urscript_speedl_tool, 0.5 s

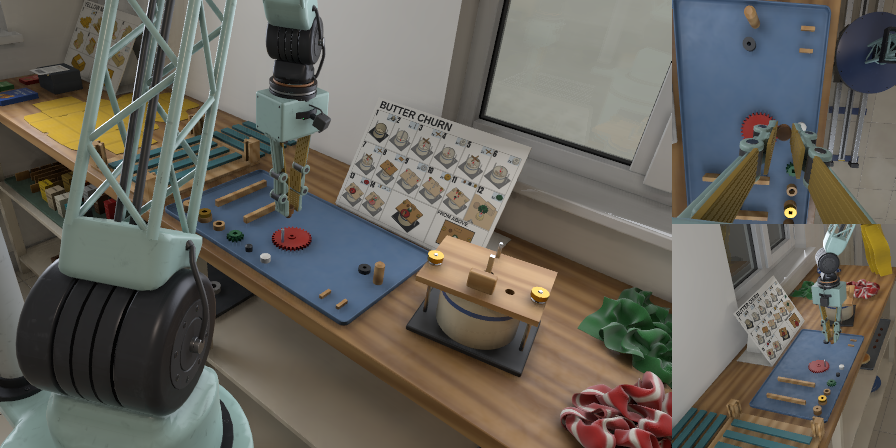R -63 565 987, -2 100 1, -71 0 -71, 22. Base. Camera 716, 3 53 85, 100 -7 0

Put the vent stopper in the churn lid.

speedl(in_tool([0.222, -0.053, -0.055, 0.00, -0.01, -0.13]), a=5)
rq_move(255)
set_base([0.000, 0.000, 0.000])
